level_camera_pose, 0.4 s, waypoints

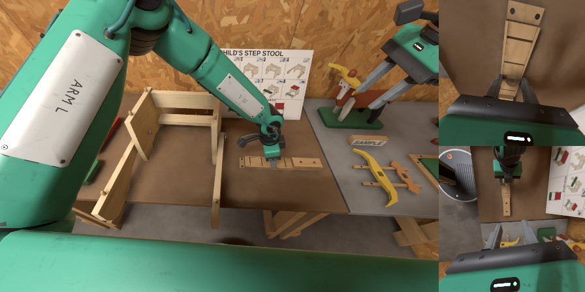R 347 213 324, -16 98 15, -11 -17 98, 44. L 200 504 346, 31 95 -2, 6 1 100, 42. Base. Camera 537, 0 77 63, 100 0 0
R587553331484598515489483598044 L550626336531595498506501600042 B500500500

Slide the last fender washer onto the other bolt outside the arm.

L550626336531595497506501600000
